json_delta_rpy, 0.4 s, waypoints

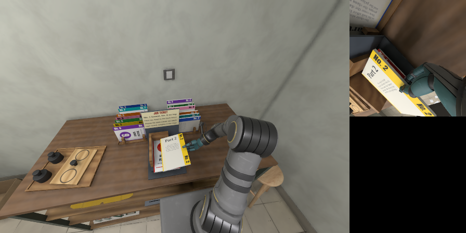R 386 26 109, 0 99 -15, 0 -15 -99, 0, tips 14 32 105, 18 44 105, 6 45 104. Base. Camera 22 144 695, 73 -13 -67, -17 -99 0

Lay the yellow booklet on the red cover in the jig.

{"arm": {"position": {"x": -1.6, "y": 15.4, "z": -12.8}, "rotation": {"roll": 3.8, "pitch": -0.2, "yaw": -3.1}, "thumb": {"thumb_x": 4.6, "thumb_y": 38.6, "thumb_z": -25.3}, "index": {"index_x": -2.9, "index_y": -23.0, "index_z": -14.0}, "middle": {"middle_x": -2.0, "middle_y": -10.1, "middle_z": -5.6}}}
